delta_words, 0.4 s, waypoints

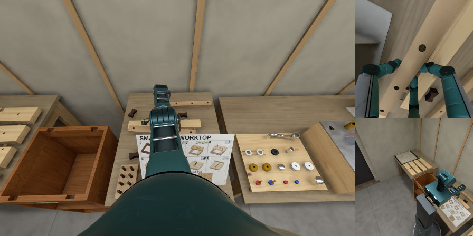R -86 744 451, 0 100 1, 8 -1 100, 35, tips 0 -39 153, 17 10 148, -17 10 148. Base. Camera 824, 0 82 58, 100 0 0

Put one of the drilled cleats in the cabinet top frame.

R left 64 up 26 away 31 tipaway 5 cw 14 tipleft 3 close 15t500526491i488493493m512493493 B500500500
